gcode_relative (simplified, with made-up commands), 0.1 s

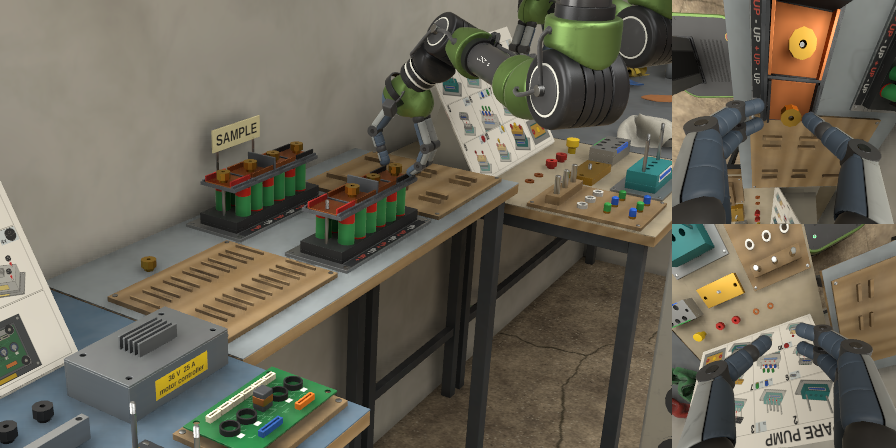R 328 -438 1058, 0 1 -100, 35 94 1, 26, tips 0 -22 145, 12 21 146, -12 21 147. L 414 -1 960, 8 0 -100, 99 -7 8, 42, tips 0 29 144, 12 -30 146, -12 -30 145. Base. Camera -235 1439 1463, 44 -82 -37, -88 -48 2

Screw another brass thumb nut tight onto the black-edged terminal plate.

T2 G91 G1 X1.6 Y-0.2 Z0.4 A0.0 B0.2 C-0.1 S48.9
T2 M100 (thumb) 0.0 -1.6 0.6
T2 M100 (index) 0.0 1.5 0.3
T2 M100 (middle) 0.0 1.3 0.1
